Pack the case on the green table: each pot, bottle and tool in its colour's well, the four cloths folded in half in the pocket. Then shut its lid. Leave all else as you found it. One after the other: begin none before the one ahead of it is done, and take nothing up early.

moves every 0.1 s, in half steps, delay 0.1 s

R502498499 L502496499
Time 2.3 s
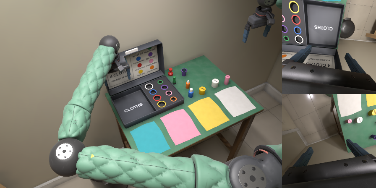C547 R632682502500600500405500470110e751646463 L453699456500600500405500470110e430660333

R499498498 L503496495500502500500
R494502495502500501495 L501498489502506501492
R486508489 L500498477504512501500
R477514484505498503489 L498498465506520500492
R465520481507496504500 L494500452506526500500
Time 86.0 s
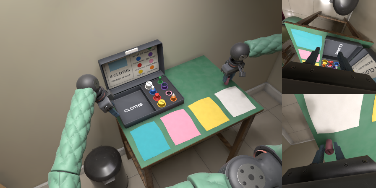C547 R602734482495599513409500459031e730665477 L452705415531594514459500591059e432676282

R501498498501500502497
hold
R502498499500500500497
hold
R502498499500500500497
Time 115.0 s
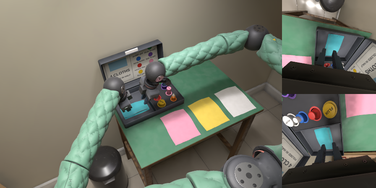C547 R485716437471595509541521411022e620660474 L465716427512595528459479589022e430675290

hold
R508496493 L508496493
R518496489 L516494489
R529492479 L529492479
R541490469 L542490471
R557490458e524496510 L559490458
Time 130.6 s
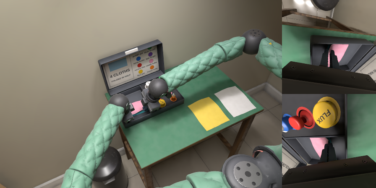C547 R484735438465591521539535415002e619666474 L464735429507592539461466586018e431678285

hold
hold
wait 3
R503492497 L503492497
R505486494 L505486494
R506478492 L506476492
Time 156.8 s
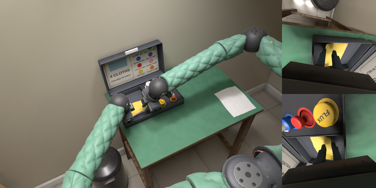C547 R485733438466592521539534415020e619662473 L464733428506592540461466585020e431678284

R507462490498500499500 L507462490498500499500
R505456490493500498500 L505456490494500495500
R504454493491500496500e497488497 L504454493491500496500
R505454494491500496500 L505452494490500495500
R505458494491500496500 L505456494490500495500
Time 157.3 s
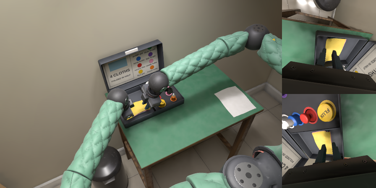C547 R486724435467593517540530413020e620658473 L465724426508593536460470587020e431677283

R505462494491500496500 L505462494491500496500
R503466495493500496500 L503466497493500498500
R503472495495500497500 L503472497493500498500
R503482495495500497500 L503480495
R503488497 L503488497498500499500
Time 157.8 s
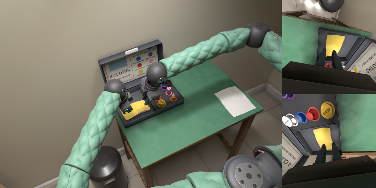C547 R486715434471595510541522411020e621656473 L465715425512595529459478589020e431676287

hold
hold
L502496499
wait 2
R510496499 L510496499
R520496498 L520496498
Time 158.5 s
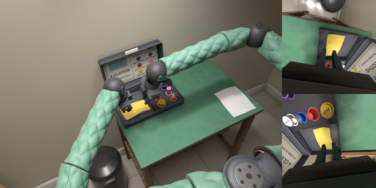C547 R486714434471595509541521411020e621656473 L466714425512595528459479589020e430676287

R537496498 L537496498
R553496497e534502515 L555496496
R574496497e552498520 L574494497
R589494497e563500523 L589494497
R595496497e569502523 L594496495
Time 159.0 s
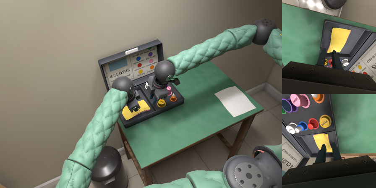C547 R497714434471595509541521411020e630654477 L477714425512595528459479589020e430675291

R594496495e573500522 L597496497
R594498495e575502520 L596496495e495484554
R598498499500500500503e578506519 L597498497500500500503
R597500503498500499500e580508516 L595498503498500501500
R595502505 L594504508498502499500
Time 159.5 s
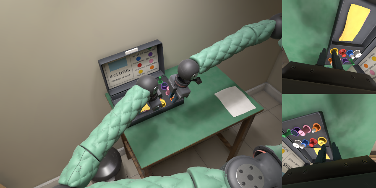C547 R522714434471595509541521411020e652653483 L501714424512595528459479589023e428671303

R595506512495502497500 L596506514495502497500
R592508515494502495500 L592508517495502497500
R594510516493502496500 L595510518495502497500
R594512516493502498500e595518503 L593510519494502495500e514484606
R592512517495502497500 L590508517493502496500e519480607
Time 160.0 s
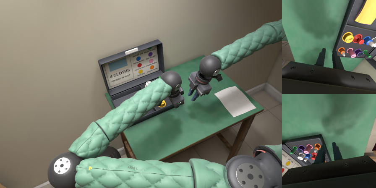C547 R546716438473596505540516410023e676656486 L526716428514596524460483590023e428667328

R592510517495502497500 L592508517493502498500
R592510517493502496500 L591510519495502497500
R595510518493502496500 L594512521495504497500
R595510518495502497500e601520483 L593510519495504497500e538494610
R594512516495502497500e601518477 L595510518495502497500e543490610
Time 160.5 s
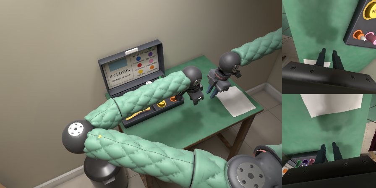C547 R570720443475597501538510408023e702661485 L549720434517597518461489592023e434663357

R592510517495502497500e597522474 L590508517495502497500
R590510517495502497500e597520469 L590510517495502497500
R590510517493502498500e596520464 L591510519495502497500
R592512517493502498503e600522458 L593512519493502498503
R595514518493502498500 L593514519493502498500
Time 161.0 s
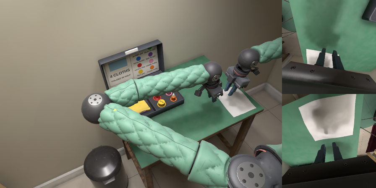C547 R594723448477597496537505407023e730664477 L573723439519597513463495593023e447661385

R588518516494502495500 L586518516495502497500
R568528511 L567530514
R543540506498500499500 L544540508498500499500
R520544503 L520544503
R504540501e502518499 L504538499
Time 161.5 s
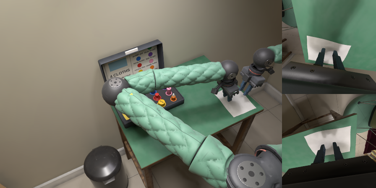C547 R614730452478597492536500407026e751671467 L593730444520598508464500593026e462665405

R498528499 L499528498
R499514496 L499516496
R501504498
R499500498
hold
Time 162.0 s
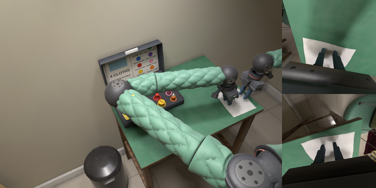C547 R615737453479597492536500407026e752673466 L594737444521598508464500593026e462669407

hold
hold
L499498498
Le498500501
R497496497 L497500497
R495496497 L495498497
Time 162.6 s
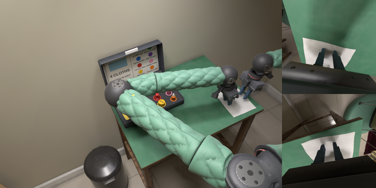C547 R615737453479597492536500407026e752673467 L594737444521597508464500593026e462669407

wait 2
L499498498
hold
R499498498
R499500498 L499500498
R499504498 L499504498
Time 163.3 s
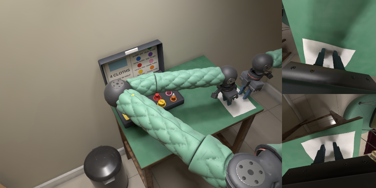C547 R615737453479597492536500407026e751673467 L593737444521598508464500593026e462668406

R498506499 L499506498
R498508499 L498508499
R498508499 L498508501
R499506498 L500506500
R499504498 L499504498
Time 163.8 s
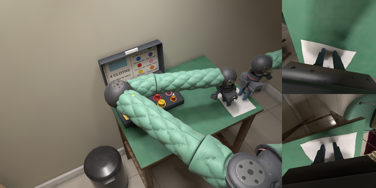C547 R615740453479597492536500407026e751674467 L593740444521598508464500593026e462670406

R499502498 L499502498
L499502498
hold
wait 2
R499500498500500500495 L499502498500500500495
hold
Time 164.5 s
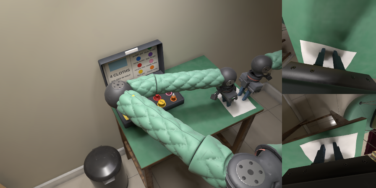C547 R615740453478597492536500407026e751675467 L593740445521598508464500593026e462670406

hold
hold
hold
hold
R499500498502500499496 L499502498499500498496
hold
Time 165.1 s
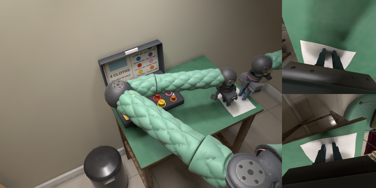C547 R615740453478597492536500407022e751675467 L593740445521598508464500593018e462670406

L499502496500500500500
hold
R498500499500500500495 L499502498500500500495
hold
hold
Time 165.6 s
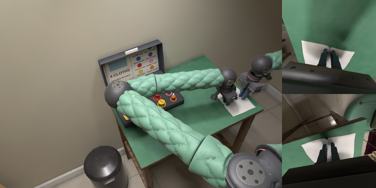C547 R615740453478597492536500407013e751675467 L593740445521597508464500593014e462670406

hold
R499500498500500500493 L499502496500500500493
R499500498500500500493 L499502496500500500493
R499500498500500500495
hold
hold
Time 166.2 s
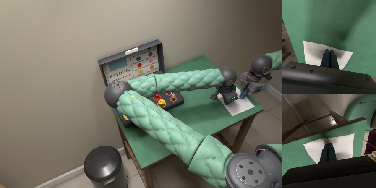C547 R615740453478597492536500407002e751675467 L593740445521597508464500593004e462670406

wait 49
L499500498
R499496498 L499498498
R499490498 L499492498500500500495
R499484498 L499484498
R499478496 L499478496
R497474497 L499474496
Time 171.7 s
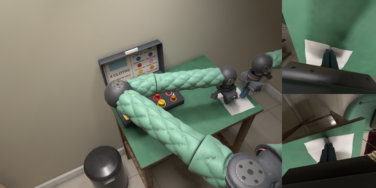C547 R615738453478597492536500407002e751674467 L593738445521597508464500593002e462670406

R498470499 L499470498
R498468499 L499470498e499484498
R499474498 L499474498
R499480496 L501480498
R499488498 L499488498
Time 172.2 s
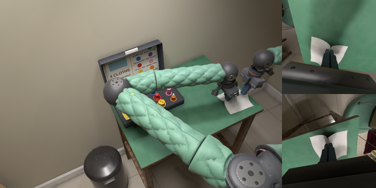C547 R615732453479597492536500407002e751671467 L593732445521597508464500593002e462665406

L499494498
hold
hold
R499492498 L499492498
R499484496 L499484498
R497472497 L499472498
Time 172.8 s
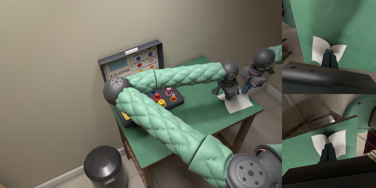C547 R615730453478597492536500407002e751671467 L593730445521597508464500593002e462664406

R498460499 L499462498
R499446498e494474500 L497446497
R495436497 L494436495
R478434490 L479434492e484470475
R458440485502500499500 L460442485e467478458
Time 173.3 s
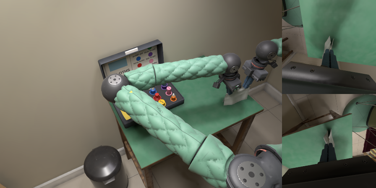C547 R614718453478597492536500407002e751665466 L593718444521597508464500593002e462659404

R437462479 L439462476502500499500e453490439
R426482474502498501500 L426482474502498501500
R421494473502498501500 L421492473502498501500
R421494473e407488540 L423494471
R421494471502500501500e409488537 L423494471502500501500
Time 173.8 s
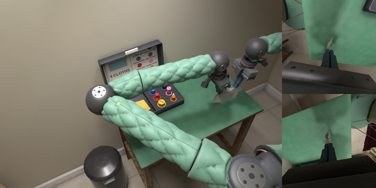C547 R597711447478597493536502407002e734659475 L576711438520597510463498593002e450656388

R423494471502498501500e405488532 L423494471502498501500
R425494472502498501500 L425494472502498501500
R424494474503498503500 L425494472
R424494474 L426494474502500501500
R426494474502500501500e409490516 L426492474502498501500e467514408
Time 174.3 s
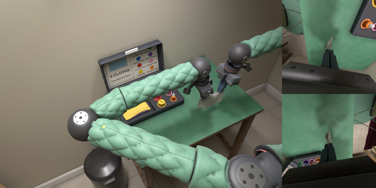C547 R576710440478597495538504407002e709654482 L555710431520597512463496593002e437660363

R428492473502500501500 L426492474503498503500e471512408
R426492474505498503500 L425492472e476518409
R426492474 L427494471502498501500e479520406
R423494472 L425494472
R423494472502500501500 L426494474502498501500
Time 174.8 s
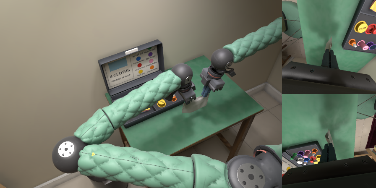C547 R556709433477597497539507408002e685650485 L535709424519597515461493592002e430663337

R426494474502498501500 L426494474
R428492475503498503500 L428494473502500501500
R426492474e414496492 L428492473502498501500
R425492472502498501500e413490488 L425492472503498503500
R426492474504498501500 L425492472
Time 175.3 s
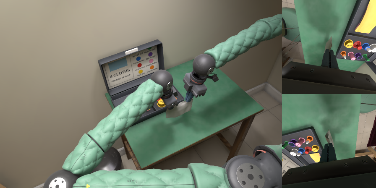C547 R535708426476597499539509409002e662648484 L514708417518597517460491591002e428669311

R426494474 L426494474502500501500
R426494476503500503500 L428492475502498501500
R426494474 L428492473
R425492472503498503500e418500476 L425492472503498503500
R424492474e417498472 L423494472
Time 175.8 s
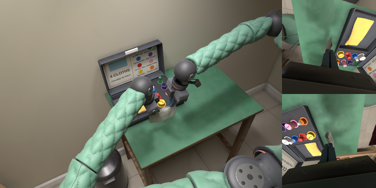C547 R515707419475597501540511409002e641647479 L494707409516597519460489591002e430674290

R425492478503498503500 L425492478502498501500
R426494495505500503500 L426492497505498503500
R430494516507500504500 L430494516506500505500
R440494543507500504500 L441496540507500504500
R453496562508500506500e476504490 L455498559509500504500
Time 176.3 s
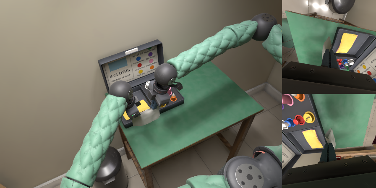C547 R495706418473596505541516410002e623646472 L474706408514596523459484590002e433677277

R466498570510500505500 L466498570510500505500
R469496574510500505500 L468496574510500505500
R471496571510500505500 L471496573510498505500
R469498572510500505500 L469496574510498505500
R469498572509500504500e484510494 L469496572510500505500e493488554
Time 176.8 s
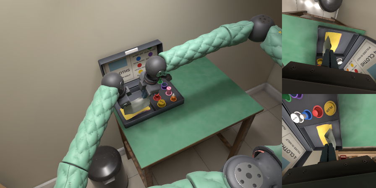C547 R484706437469594512540524412002e621647471 L464707427511595531460476588002e430675288

R471498571509500504500e481508493 L471498571509500504500
R472496569510500505500e479512494 L473494571509500504500
R475498564510500505500e482516495 L473500564509500504500
R480508552507500504500 L478508552507500504500
R484516538505500503500 L485516540507500504500
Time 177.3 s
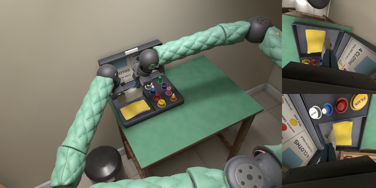C547 R476707455466592519539532414002e619648470 L455707445508592538461468586002e428672300

R492522521 L494522521
R498524507502500501500 L500522506
R503518497 L504516499
R503510497 L503510497
hold
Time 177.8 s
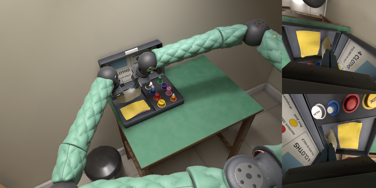C547 R474713459465591521539534415002e618652471 L454713449507591540461465585002e428673304

hold
L502496499
hold
hold
hold
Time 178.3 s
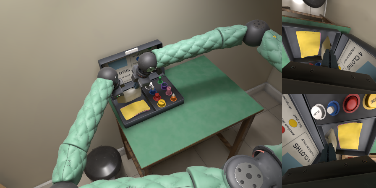C547 R474714459465591521539534415002e618652471 L454714449507591540461465585002e428673304

hold
R506496498 L504496499
L506494498
hold
R504496499
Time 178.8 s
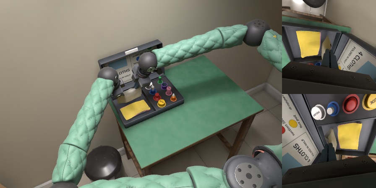C547 R475714459465591521539534415002e618652471 L454714449507591540461465585002e428673304

L502496499
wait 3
R502500499 L502498499
R501502498 L504502499
R503508497 L503508497
R503514497 L503514495
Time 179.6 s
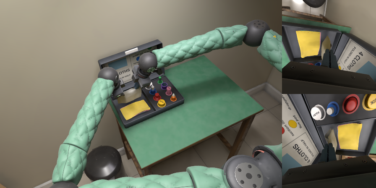C547 R475714459465591521539534415002e618652471 L454714450507591540461465585002e428673304

R505518494e484516496 L504518493
R507520490 L507520490
R510516485 L508516485
R511514480 L510512483
R510510478 L511510480
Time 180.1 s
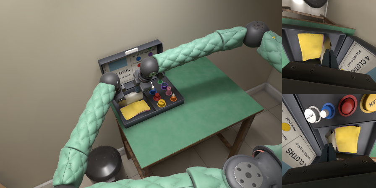C547 R476720457465591521539534415002e618654472 L455720447507591540461465585002e428674302

R510510478 L512510478
R512508478 L512510478
R512508478 L512508478
R513510480 L510510478
R511512480 L511510480
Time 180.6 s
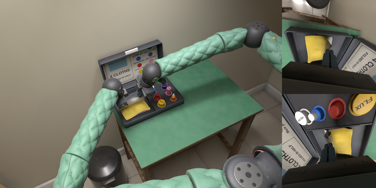C547 R478723451465591521539534415002e619655472 L458723442507591540461465585002e429675297

R511512480e491506496 L513510480
R510512478 L510510478
R512510478 L510510478
R510510478 L512510478
R511510480 L513512480
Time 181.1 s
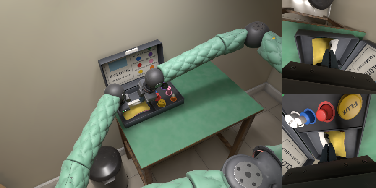C547 R481727446465591521539534415002e619655472 L460727436507591540461465585002e430676292

R510510478 L511512480
R512512478 L510510478
R512512478 L510510478
R511510480 L511510480
R510508483 L511508482
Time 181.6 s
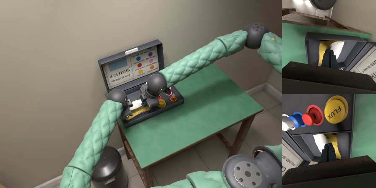C547 R483731441465591521539534415002e619657473 L463731431507591540461465585002e431677287

R508508485 L508506485
R507506488 L507506488
R505502490 L506502492
L505500494
R503498497
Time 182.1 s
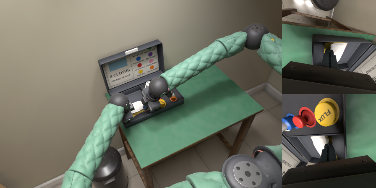C547 R485733438465591521539534415002e619658473 L464733428507591540461465585002e431678284

hold
hold
hold
R502496499500500500518 L502496499500500500518
hold
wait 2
